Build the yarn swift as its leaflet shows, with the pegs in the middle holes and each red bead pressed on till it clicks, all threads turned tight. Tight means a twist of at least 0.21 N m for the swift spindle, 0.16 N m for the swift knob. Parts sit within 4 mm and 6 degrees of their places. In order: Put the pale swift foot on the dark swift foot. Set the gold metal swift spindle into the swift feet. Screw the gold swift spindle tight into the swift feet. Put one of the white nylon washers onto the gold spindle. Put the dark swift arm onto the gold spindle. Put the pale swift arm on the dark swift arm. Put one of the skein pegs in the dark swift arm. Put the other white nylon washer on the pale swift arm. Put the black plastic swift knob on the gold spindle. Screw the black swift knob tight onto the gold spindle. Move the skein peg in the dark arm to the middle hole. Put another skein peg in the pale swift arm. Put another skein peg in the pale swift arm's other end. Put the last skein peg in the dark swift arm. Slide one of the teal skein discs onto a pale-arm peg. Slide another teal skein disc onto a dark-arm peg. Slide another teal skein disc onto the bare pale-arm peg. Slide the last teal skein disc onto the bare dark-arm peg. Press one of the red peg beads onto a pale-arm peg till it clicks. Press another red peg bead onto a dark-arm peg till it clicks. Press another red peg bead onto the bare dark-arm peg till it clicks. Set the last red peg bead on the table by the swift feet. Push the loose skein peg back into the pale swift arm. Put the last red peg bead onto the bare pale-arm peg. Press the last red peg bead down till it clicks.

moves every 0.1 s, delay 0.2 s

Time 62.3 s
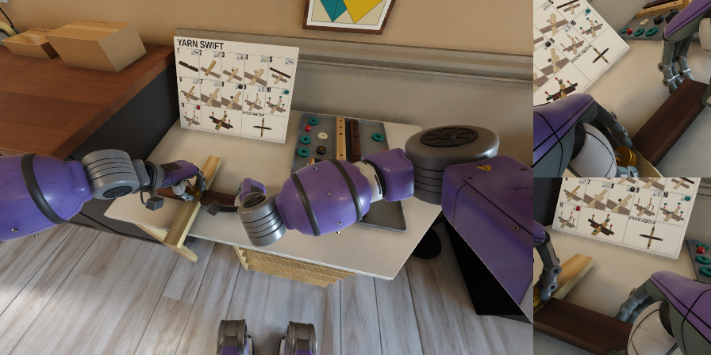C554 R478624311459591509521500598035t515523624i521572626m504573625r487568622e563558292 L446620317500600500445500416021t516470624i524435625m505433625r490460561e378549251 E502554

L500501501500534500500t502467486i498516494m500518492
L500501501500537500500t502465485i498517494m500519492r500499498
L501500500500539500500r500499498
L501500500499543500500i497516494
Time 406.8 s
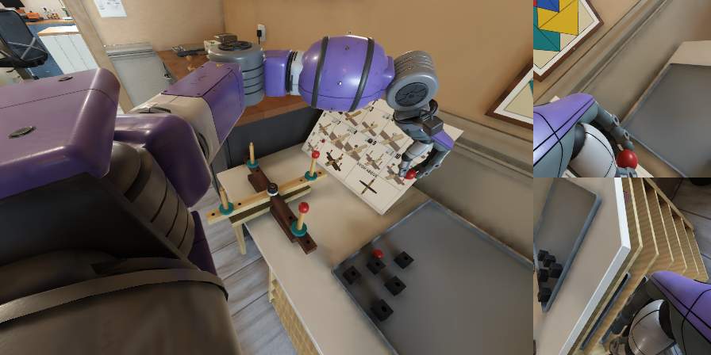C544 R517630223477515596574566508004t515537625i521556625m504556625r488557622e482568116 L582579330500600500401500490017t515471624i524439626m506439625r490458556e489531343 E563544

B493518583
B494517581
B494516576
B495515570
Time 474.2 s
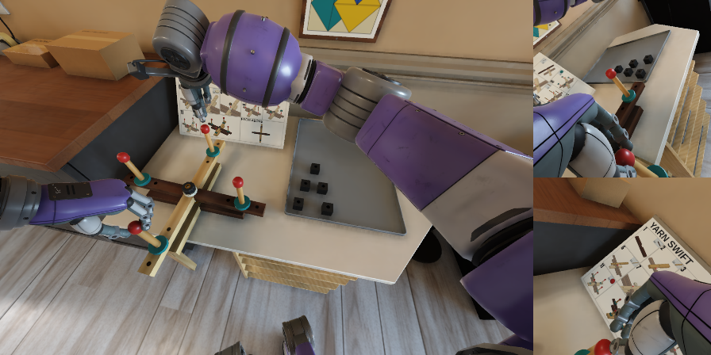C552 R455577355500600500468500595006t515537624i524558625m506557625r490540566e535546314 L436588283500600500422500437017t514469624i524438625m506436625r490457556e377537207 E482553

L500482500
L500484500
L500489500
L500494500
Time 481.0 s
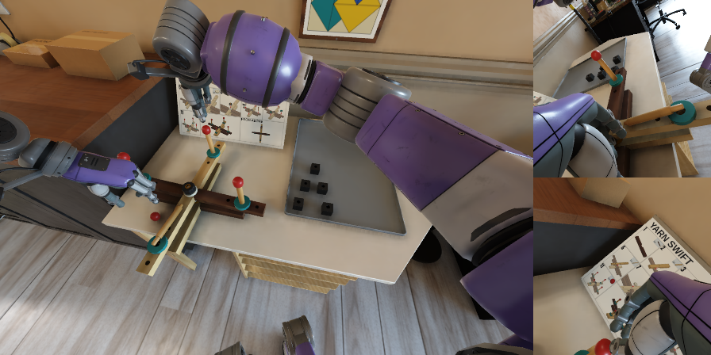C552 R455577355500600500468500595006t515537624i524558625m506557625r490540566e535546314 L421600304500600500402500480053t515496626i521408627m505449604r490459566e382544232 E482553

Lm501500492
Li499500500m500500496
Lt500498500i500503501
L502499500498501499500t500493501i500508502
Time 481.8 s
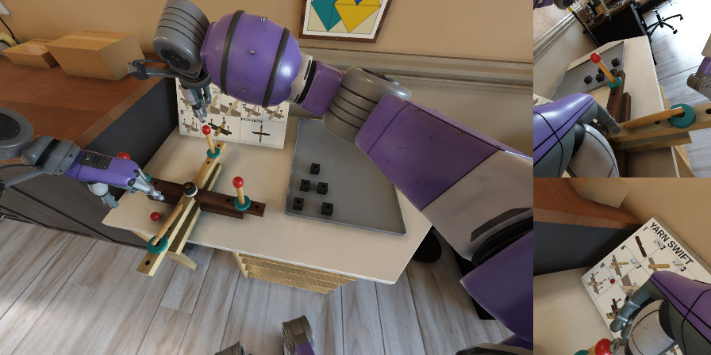C552 R455577355500600500468500595006t515537624i524558625m506557625r490540566e535546314 L423600304501600497402500482057t516502624i515404626m506457575r490459566e382544233 E482553

L513496499487509499500t500487500i500510500
L513495500487509499500t500487500i500510500
L513496500487509500500t500489500i500511500
L513498499486509500500t500496500
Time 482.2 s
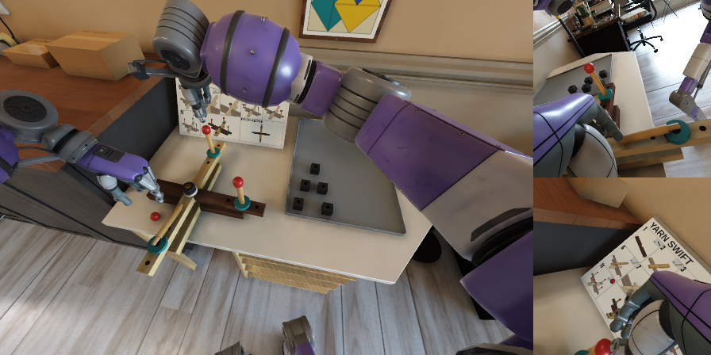C552 R455577355500600500468500595006t515537624i524558625m506557625r490540566e535546314 L427598303501598480400500494034t515486625i515417626m506457575r490459566e386545243 E482553

L514500499486509501500t501493499i501510499m500500499r500500499
L514502499487508501500t500501500i500503500m500499500r500501500
L514503499487509501500t500498499i500505499m500499500
L513504499487509502500t501486497i502515496m500500498r500500499e525503526
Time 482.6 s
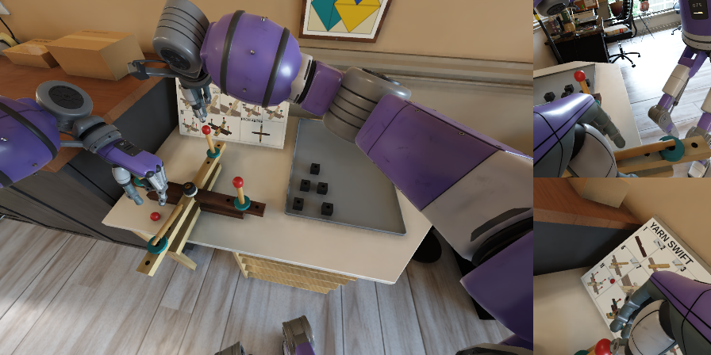C552 R455577355500600500468500595006t515537624i524558625m506557625r490540566e535546314 L433597302498592461400500506020t515477624i516429625m506457574r490460565e394545254 E482553

L514505499487509502500t500499500i500501500m500500501r500499500e527502526
L514505499488508502500t500496499i500504499m500501500
L513505498489508502500t499507502i498492502m500500501r500500501
L509504499492506503500
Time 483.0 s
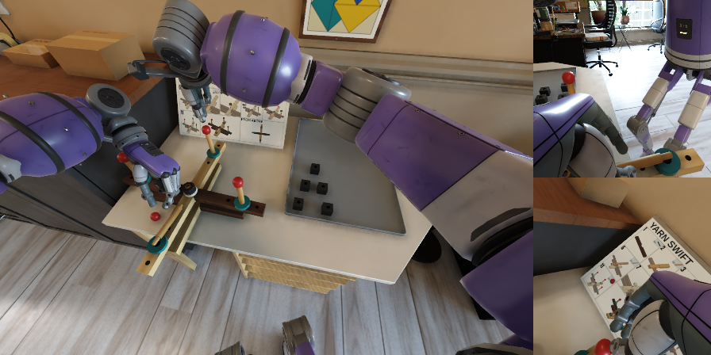C552 R455577355500600500468500595006t515537624i524558625m506557625r490540566e535546314 L438599301490583446402500519010t516471623i516436624m506456574r490460565e404547264 E482553

L505502500495504502500i499495501
L502501500497502501500
hold
hold
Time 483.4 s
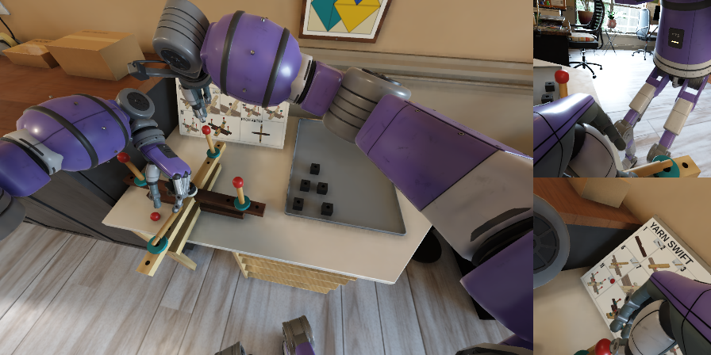C552 R455577355500600500468500595006t515537624i524558625m506557625r490540566e535546314 L441599300484577438403500526018t515477625i515430625m506456574r490460566e412549270 E482553

L501503500t500497500i500503500
L501506500t500494499i500504499
L500512500t500497500i500502500
L500516500
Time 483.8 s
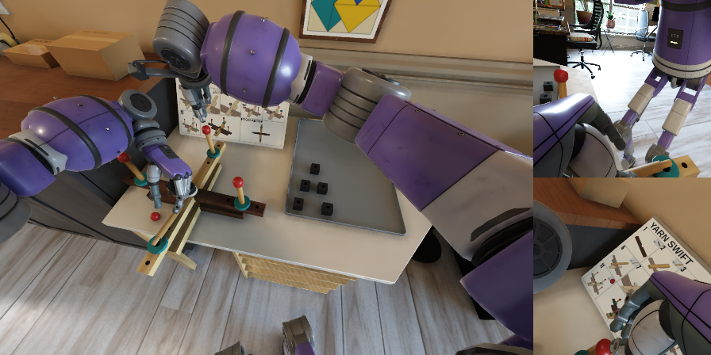C552 R455577355500600500468500595006t515537624i524558625m506557625r490540566e535546314 L441600300483577438404500526017t515475625i515431625m506456574r490460566e413549271 E482553

L500519500t500501500
L500518500
L500513500
L500507500
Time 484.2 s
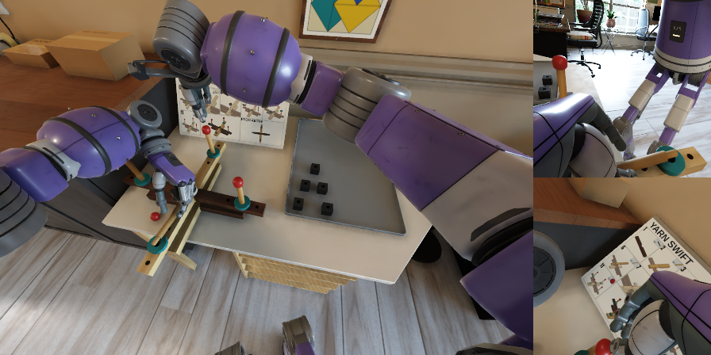C552 R455577355500600500468500595006t515537624i524558625m506557625r490540566e535546314 L441607300483576438403500526014t515473624i515432625m506457574r490460566e415552271 E482553

hold
hold
Lt500498500i500503500
Lt500495500i500505500
Li500505500
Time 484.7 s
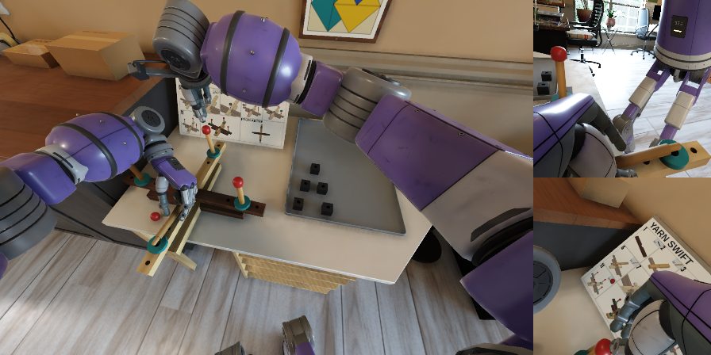C552 R455577355500600500468500595006t515537624i524558625m506557625r490540566e535546314 L441610300483577438404500526014t515473624i515432625m506457574r490460566e416554271 E482553

Lt500496500i500505500
Lt500496500i500505500
Lt500496500i500505500
Lt500496500i501505500
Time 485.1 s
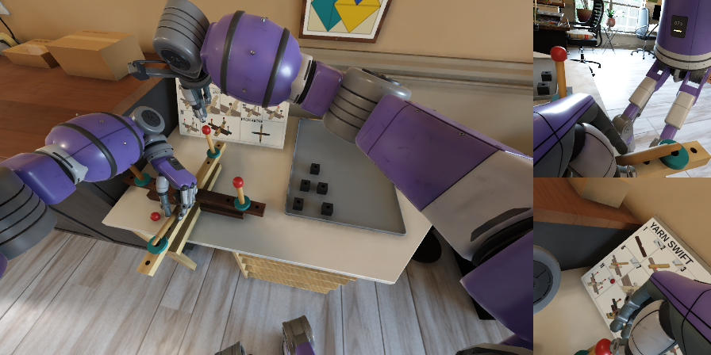C552 R455577355500600500468500595006t515537624i524558625m506557625r490540566e535546314 L441610300483577438404500526006t515468624i515438626m506457574r490460566e416554271 E482553

Lt500500499i500502500
Lt500496498i501506498m500500499r500500499
Lt501492497i502509496m500500497r500500497
Lt501491498i501508497
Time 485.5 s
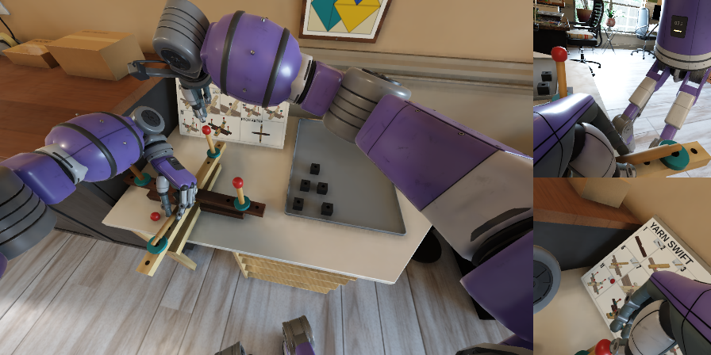C552 R455577355500600500468500595006t515537624i524558625m506557625r490540566e535546314 L441610300483577438404500526004t515467624i516441626m506456574r490460566e416554271 E482553

Lm500500497r500500497
Lm500500497r500500497
Lm500500497
Lm500500497r500500497
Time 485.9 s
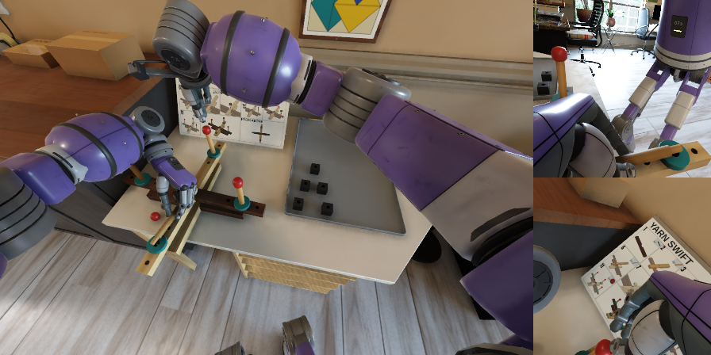C552 R455577355500600500468500595006t515537624i524558625m506557625r490540566e535546314 L441610300483577438404500526002t515466624i516442625m506456571r490460563e416554271 E482553

hold
L500499500m500500497r500499497
L500497500
L500494500
L500491500m500500497r500499498
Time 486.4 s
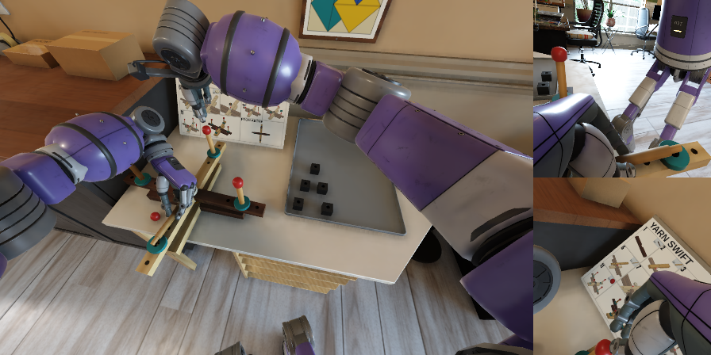C552 R455577355500600500468500595006t515537624i524558625m506557625r490540566e535546314 L441609300483577438404500526002t515466624i516442625m506456567r490459558e416554271 E482553

L500489500
L500487500
L500489500
L500492500
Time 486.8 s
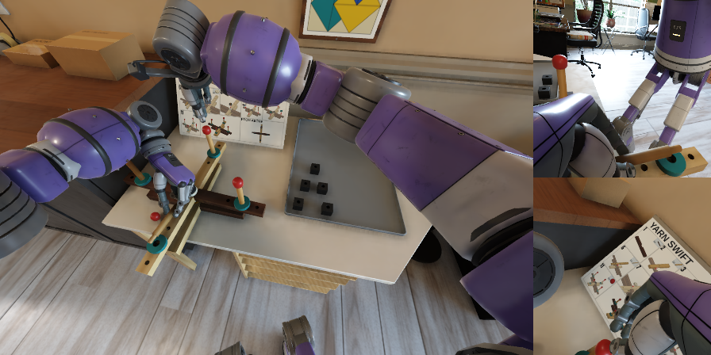C552 R455577355500600500468500595006t515537624i524558625m506557625r490540566e535546314 L441606300483577438404500526002t515466624i516442625m506456563r490458556e415553271 E482553

L500496500
hold
hold
hold
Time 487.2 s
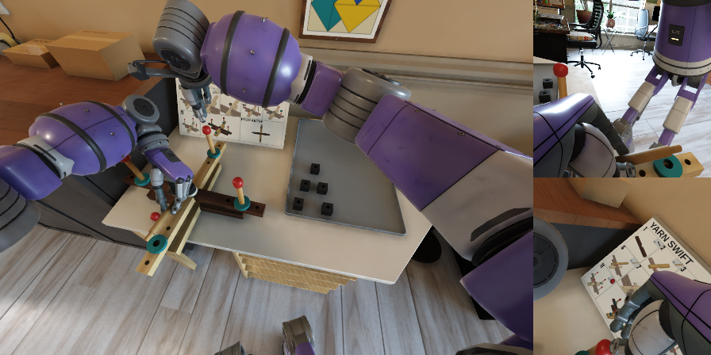C552 R455577355500600500468500595006t515537624i524558625m506557625r490540566e535546314 L441603300483577438404500526002t515466624i516442625m506456563r490458556e414551271 E482553

L500498499502500499500e494495498
L500496498505500499500
L499493497509501498500
L499491497513501496500
L498489496515502495500
